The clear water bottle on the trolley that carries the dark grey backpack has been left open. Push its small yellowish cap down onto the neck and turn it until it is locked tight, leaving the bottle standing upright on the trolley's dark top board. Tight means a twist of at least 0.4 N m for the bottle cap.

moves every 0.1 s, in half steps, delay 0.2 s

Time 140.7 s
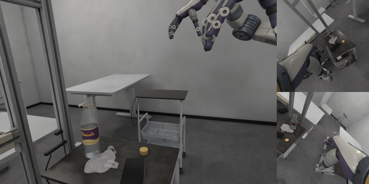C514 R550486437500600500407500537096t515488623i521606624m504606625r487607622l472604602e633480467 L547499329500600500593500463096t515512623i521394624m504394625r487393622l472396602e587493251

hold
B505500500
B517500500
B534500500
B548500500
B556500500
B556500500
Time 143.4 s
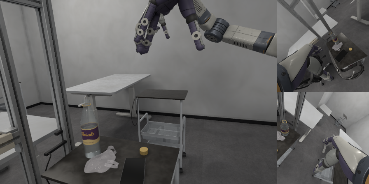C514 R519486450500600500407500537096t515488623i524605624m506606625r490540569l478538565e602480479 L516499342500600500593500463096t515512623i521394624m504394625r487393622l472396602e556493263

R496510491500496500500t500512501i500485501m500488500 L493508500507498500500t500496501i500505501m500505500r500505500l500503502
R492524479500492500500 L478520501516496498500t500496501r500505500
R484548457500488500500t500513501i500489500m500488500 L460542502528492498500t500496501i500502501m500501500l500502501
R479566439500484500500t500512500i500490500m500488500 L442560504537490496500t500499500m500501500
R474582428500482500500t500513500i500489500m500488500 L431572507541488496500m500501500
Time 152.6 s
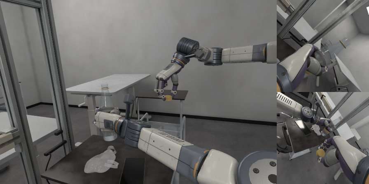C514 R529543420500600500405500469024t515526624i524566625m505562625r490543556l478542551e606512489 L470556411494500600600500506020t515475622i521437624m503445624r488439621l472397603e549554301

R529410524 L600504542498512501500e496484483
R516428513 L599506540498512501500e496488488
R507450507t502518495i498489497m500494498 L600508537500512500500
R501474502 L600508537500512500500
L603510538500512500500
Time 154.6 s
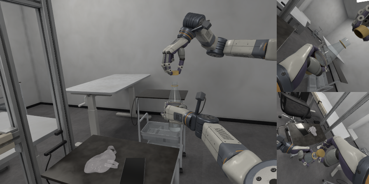C514 R535523425500600500405500469024t515525624i523566625m505563625r490543556l478542551e610502492 L537562432520500598598500480020t514476623i521437624m504445624r487439621l472397603e552558299

R500536503
R498540501
R500538500
R500532500
R502522499
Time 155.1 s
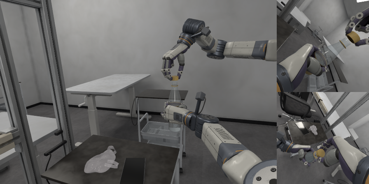C514 R535531426500600500405500469024t515525624i523566625m505563625r490543556l478542551e611506493 L537562432520500598598500480020t514476623i521437624m504445624r487439621l472397603e552558299

R500516500
hold
Rt501519495i499488497
Rt502522493i499487496m500493497
Rt502524492i498486496m500492497
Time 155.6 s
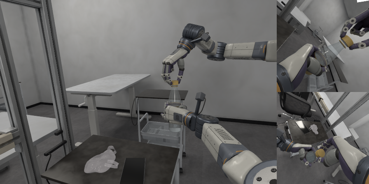C514 R535534426500600500405500469024t515525624i524566625m505562625r490543556l478542551e611508493 L537562432520500598598500480020t514476623i521437624m504445624r487439621l472397603e552558299

Rt502525492
R503502500500516500500i497485496
R503504500500546500500i498485495m500491497
R503504500502580499500
R502504499502606499500e449468460
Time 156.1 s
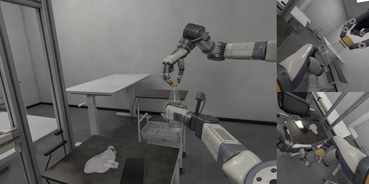C514 R535534426500600499402500480023t513526624i524566626m505563625r490543556l478542551e611507493 L537562432520500598598500480020t514476623i521437624m504445624r487439621l472397603e552558299

R502504499502622499500
R502504499500628500500t506525492m500491496e429446428 Lt502484497i499507498r501504499
R502506499502628499500e437414417
R503504500502630499500e449384407
R504502499502630499500e458380395
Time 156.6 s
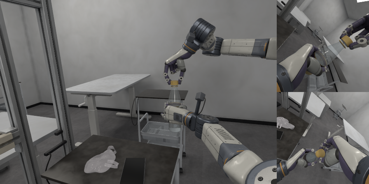C514 R536534425500600499426501567023t512526624i525565625m506563625r490543556l478542551e597496480 L537562432520500598598500480020t514476623i520437624m504445624r488439621l472397603e552558299

R504502499502628499500t507525492e467394391
R502502499502622499500e474410391
R500502500502612499500e482428398
R500502500502586499500e487454423
R500502500500548500500
